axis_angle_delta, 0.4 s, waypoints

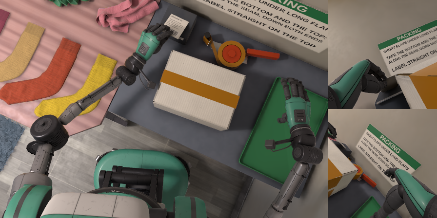R 448 -508 191, 42 3 -91, 90 7 42, 96, tips 15 -23 117, 21 116 118, 4 117 119, -12 118 116, -28 112 97. L 678 -109 128, 66 -59 -46, -46 16 -87, 0, tips 15 -41 124, 21 -54 125, 4 -54 125, -13 -55 121, -27 -51 109. Base. Camera 269 -131 1199, 12 2 -99, 8 -100 -1

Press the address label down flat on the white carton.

right thumb: 0.0 0.0 0.0; index: 0.0 0.0 0.0; middle: 0.0 0.0 0.0; ring: 0.0 0.0 0.0; little: -0.1 0.3 -0.2
left position: 0.0 0.0 2.6; rotation: -0.85 -0.50 -0.15 0.1; thumb: 0.0 -0.2 0.0; index: 0.0 0.2 -0.1; middle: 0.0 0.1 0.0; ring: 0.0 0.0 0.0; little: 0.0 0.0 0.0
base: 0.0 0.0 0.0
